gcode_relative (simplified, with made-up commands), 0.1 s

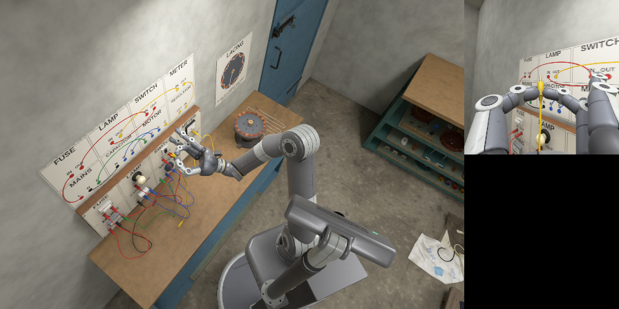R 510 337 1362, 29 85 43, 95 -32 0, 5, tips 0 -16 159, 30 101 174, 0 12 161, -30 93 177. Base. Camera -119 443 2381, 47 -26 -85, -38 -92 7

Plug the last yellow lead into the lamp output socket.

G91 G1 X-0.1 Y0.1 Z10.7 A0.0 B0.0 C0.0 S0.0
